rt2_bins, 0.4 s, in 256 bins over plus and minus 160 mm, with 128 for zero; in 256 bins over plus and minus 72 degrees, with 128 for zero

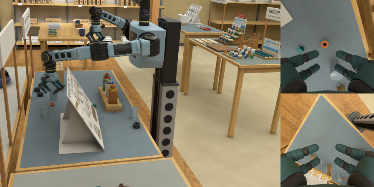R 292 -403 250, 0 0 -100, -65 76 0, 33, tips 19 -25 109, 19 25 110, -19 24 109, -19 -25 109. L 595 83 64, 0 0 -100, 87 -49 0, 34, tips 19 25 109, 19 -25 110, -19 -25 110, -19 25 110. Base. Camera 549 1826 728, -24 -90 -35, -97 24 5

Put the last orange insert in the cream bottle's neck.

0 128 128 128 128 128 128 179 128 128 128 128 128 128 128 128 128 128 128 128 123 129 101 128 128 128 177 128 128 128 128 128 128 128 128 128 128 128 128 128 128 128
